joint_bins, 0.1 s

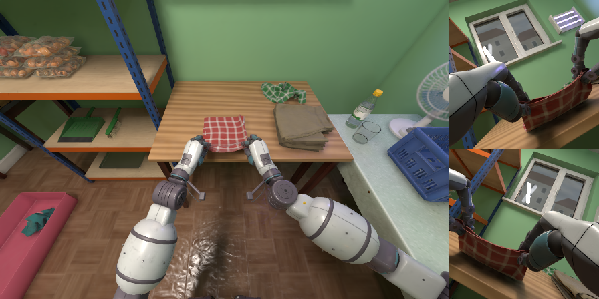R joints 35 46 -46 123 -57 -38 96, 651 -90 857, 79 29 -55, 54 10 83, 0, tips 21 45 154, 30 64 155, 3 63 155. L joints 15 11 -12 123 12 -15 1, 650 80 856, 78 -29 -55, -54 11 -83, 0, tips 22 -45 154, 30 -62 155, 5 -58 153. Torso joints 437. Base. Head 0 52. Camera 211 0 1385, 62 0 -78, 0 -100 0

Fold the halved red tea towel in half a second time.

136 130 125 131 148 123 118 0 128 128 128 128 128 128 128 128 128 134 127 129 131 129 110 131 0 128 128 128 128 128 128 128 128 128 128 128 128 128 128 128
